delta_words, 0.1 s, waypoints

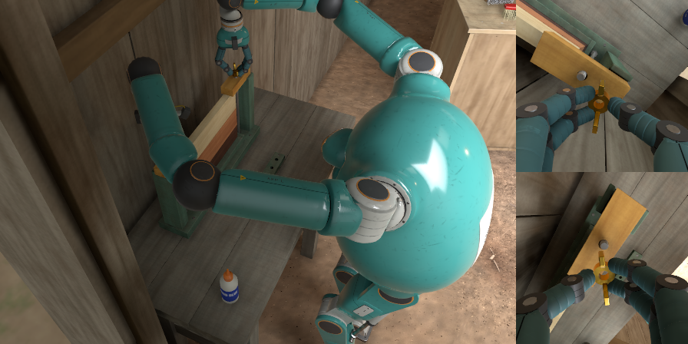R -70 848 1138, 1 100 1, 98 -1 17, 11, tips 0 -15 145, 12 14 146, -12 11 146. L -240 849 814, 0 100 0, 10 0 -99, 11, tips 0 14 145, 12 -15 146, -12 -13 146. Base. Camera 1162, 0 75 66, 100 0 0

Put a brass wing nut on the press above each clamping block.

R left 2 down 7 away 22 tipaway 2 tipright 1 close 11t500519491i500481492m500487494 L right 16 down 5 away 22 tipaway 3 tipright 1 close 10t500481491i500516493m500515494 B501500500
